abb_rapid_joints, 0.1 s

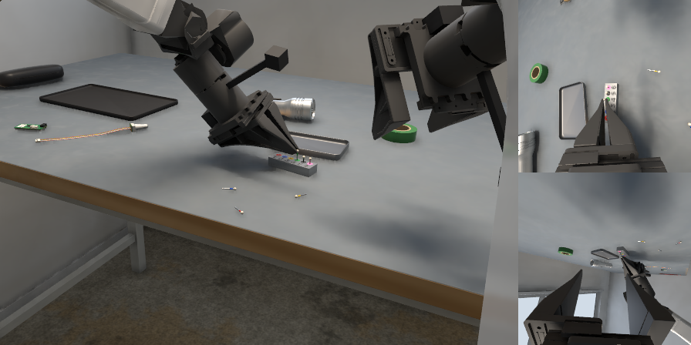R joints 15 49 63 21 57 -28, 630 -68 911, 45 68 -57, -84 54 -2, 75. L joints 7 65 55 30 63 109, 661 112 834, 39 -51 -77, -92 -18 -35, 3. Camera 101 -252 1085, 73 55 -40, 61 -79 3
T_ROB_R: MoveAbsJ [15.1,49.3,62.9,20.8,57.2,-28.4], vmax, fine, tool0;
T_ROB_R: g_MoveTo 75.0;
T_ROB_L: MoveAbsJ [6.9,64.7,54.8,30.0,62.8,109.2], vmax, fine, tool0;
T_ROB_L: g_MoveTo 3.0;

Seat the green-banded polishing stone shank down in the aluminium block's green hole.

T_ROB_L: MoveAbsJ [6.9,65.2,54.0,30.0,62.5,108.5], vmax, fine, tool0;
T_ROB_L: g_MoveTo 1.7;
